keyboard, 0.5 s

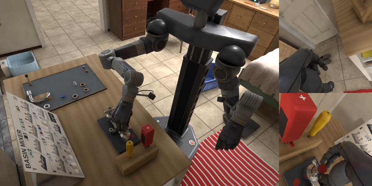R -38 726 518, 0 100 1, -42 0 -91, 18, tips 15 29 125, 24 63 125, 5 61 124, -10 43 56, -22 42 51. L 393 737 443, 0 100 0, 62 0 78, 18, tips 15 -24 125, 15 -69 125, 6 -44 74, -10 -40 66, -22 -39 59. Base. Camera 1693, 3 70 72, 100 -4 0

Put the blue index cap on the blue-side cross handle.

R> z12 thumb 0 -5 0 index 0 4 0 middle 0 5 0 ring 0 -3 7 little 0 -2 6 L> x1
